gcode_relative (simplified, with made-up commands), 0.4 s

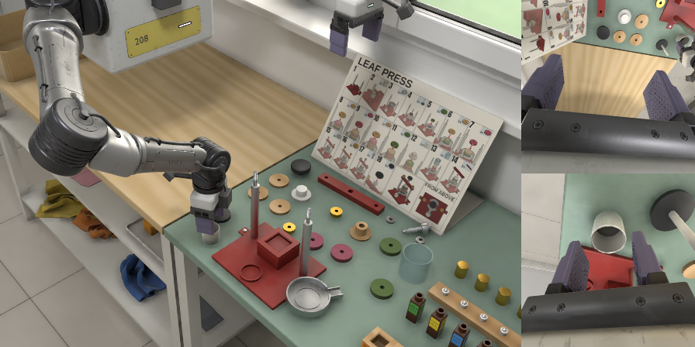R 389 -122 64, 0 0 -100, -50 86 0, 51. L 473 215 427, 0 0 -100, 0 -100 0, 94. Base. Camera 1176 -724 994, -56 54 -63, 68 73 2

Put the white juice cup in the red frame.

T1 G91 G1 X-1.2 Y0.2 Z-19.9
